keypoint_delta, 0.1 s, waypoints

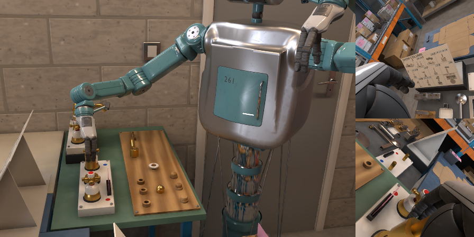R -284 570 1183, 1 100 0, 25 0 -97, 30, tips 15 24 124, 21 69 125, 4 70 125. L 316 165 875, 0 100 0, 61 0 79, 96, tips 15 12 123, 21 -106 124, 4 -106 125. Base. Camera 696, 1 34 94, 100 -3 0

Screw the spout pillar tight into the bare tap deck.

R500500500504500485497500514t502519495i499487496m500493498 L500501500500500500500499500 B500500500
